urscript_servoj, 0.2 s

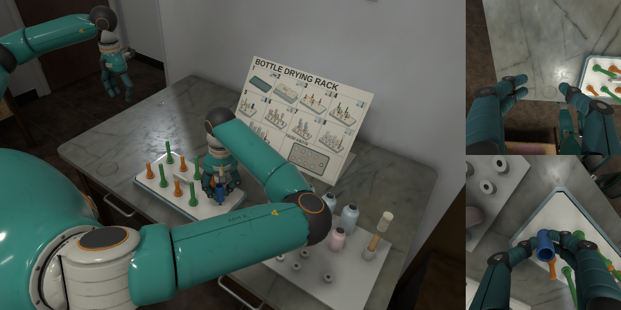R joints 94 57 -61 110 86 -94 -62, 472 -127 839, -1 1 -100, -71 70 1, 13, tips 0 -15 145, 12 14 146, -12 15 147. L joints 98 79 -52 97 -84 104 -47, 522 314 963, 0 1 -100, 0 -100 -1, 49, tips 0 33 145, 12 -33 146, -12 -33 147. Torso joints 390. Base. Camera -6 -512 1508, 61 44 -66, 60 -80 1
servoj([1.6473, 0.9944, -1.0668, 1.9202, 1.4926, -1.6449, -1.0860]) # right
rq_move(229) # right
set_thumb([0.000, -0.015, 0.145]) # right
set_index([0.012, 0.014, 0.146]) # right
set_middle([-0.012, 0.015, 0.147]) # right
servoj([1.7103, 1.3785, -0.9049, 1.6884, -1.4591, 1.8163, -0.8261]) # left
rq_move(156) # left
set_thumb([0.000, 0.033, 0.145]) # left
set_index([0.012, -0.033, 0.146]) # left
set_middle([-0.012, -0.033, 0.147]) # left
set_torso([0.390])
set_base([0.000, 0.000, 0.0000])

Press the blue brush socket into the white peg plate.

servoj([1.6453, 0.9956, -1.0660, 1.9216, 1.4911, -1.6415, -1.0874]) # right
rq_move(255) # right
set_thumb([0.000, 0.002, 0.137]) # right
set_index([0.012, 0.000, 0.141]) # right
set_middle([-0.012, 0.002, 0.142]) # right
rq_move(155) # left
set_thumb([0.000, 0.034, 0.145]) # left
